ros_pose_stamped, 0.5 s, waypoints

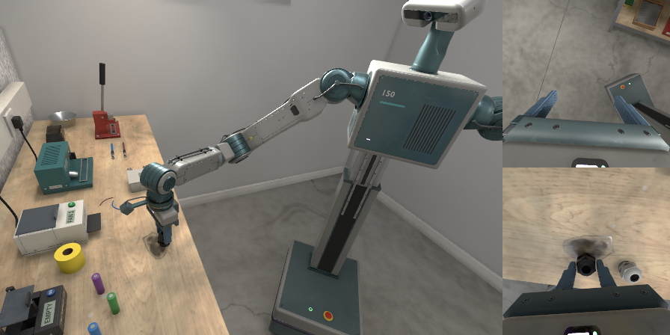R 547 -614 39, 0 0 -100, -51 -86 0, 38. L 421 387 265, 25 -8 -96, -50 -86 -6, 110. Camera 989 -265 644, -82 -20 -53, -31 94 12
right_pose: {position: {x: 0.5466, y: -0.6144, z: 0.0387}, orientation: {x: 0.965, y: -0.264, z: -0.001, w: 0.002}}
right_gripper: {position: 0.0383}
left_pose: {position: {x: 0.4211, y: 0.3867, z: 0.2652}, orientation: {x: 0.956, y: -0.262, z: 0.132, w: 0.004}}
left_gripper: {position: 0.1100}

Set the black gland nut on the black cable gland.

right_pose: {position: {x: 0.5464, y: -0.6140, z: 0.0333}, orientation: {x: 0.716, y: -0.698, z: 0.000, w: -0.001}}
right_gripper: {position: 0.0243}
left_pose: {position: {x: 0.4212, y: 0.3870, z: 0.2650}, orientation: {x: 0.956, y: -0.262, z: 0.133, w: 0.004}}
